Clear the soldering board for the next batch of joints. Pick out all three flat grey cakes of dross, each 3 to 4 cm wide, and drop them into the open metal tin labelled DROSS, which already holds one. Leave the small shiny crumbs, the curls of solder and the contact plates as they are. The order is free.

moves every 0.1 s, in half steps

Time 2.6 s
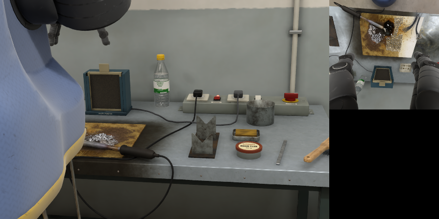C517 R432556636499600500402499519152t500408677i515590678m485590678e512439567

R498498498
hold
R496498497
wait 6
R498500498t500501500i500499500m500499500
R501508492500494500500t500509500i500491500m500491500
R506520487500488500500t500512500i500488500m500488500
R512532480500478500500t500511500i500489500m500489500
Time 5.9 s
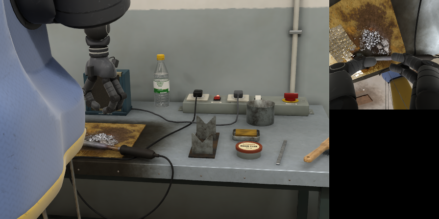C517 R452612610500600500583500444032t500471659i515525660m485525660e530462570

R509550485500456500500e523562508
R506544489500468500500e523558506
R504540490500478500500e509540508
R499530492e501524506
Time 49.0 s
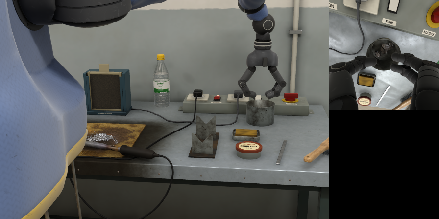C517 R589616658500600500600500498039t500469659i515530662m485530662e562490556

R496438475t500485516
R496430473i500506508m500505508
R498430473i500505505m500505505
R498434475t500497502i500504503m500504503
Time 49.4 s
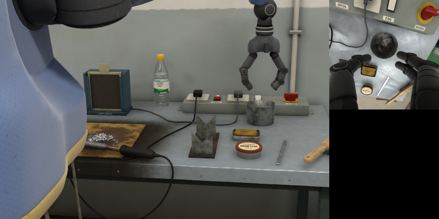C517 R589602652500600501600500499067t500454675i515543675m485543675e567479548

R498440477t500499500
R497452479
R496462485
R496476489
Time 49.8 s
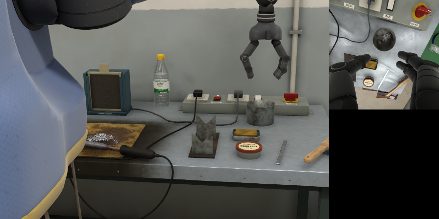C517 R589592649500600501600500498070t500453676i515545677m485545677e569472543

R497488495
R498494498
hold
R498496498500500498500
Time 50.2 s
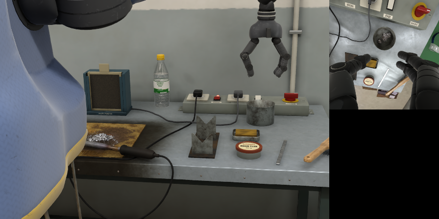C517 R589591648500600500600500498070t500453675i515545677m485545677e569472543

hold
hold
R496496497
hold
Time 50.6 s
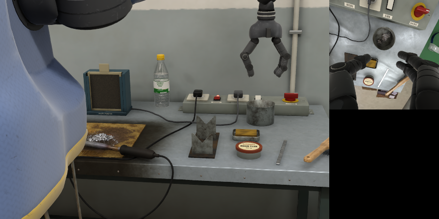C517 R589591648500600500600500498070t500453675i515545677m485545677e569472543

hold
hold
hold
hold
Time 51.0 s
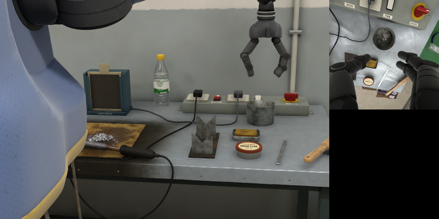C517 R589591648500600500600500498070t500453675i515545677m485545677e569472543

hold
hold
hold
hold
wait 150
done
